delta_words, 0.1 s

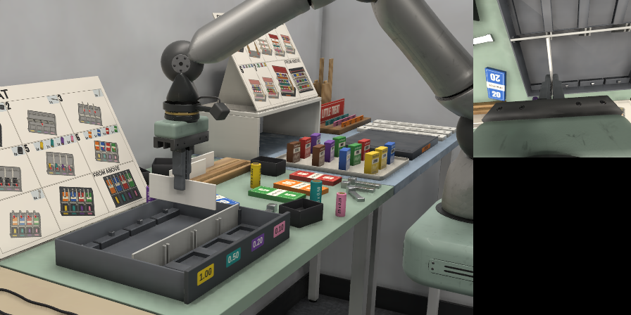R -95 317 1168, 0 100 0, -51 0 -86, 3. Base. Camera 415, 0 22 97, 100 -2 0

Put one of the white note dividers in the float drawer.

R down 1 tipaway 0 close 3
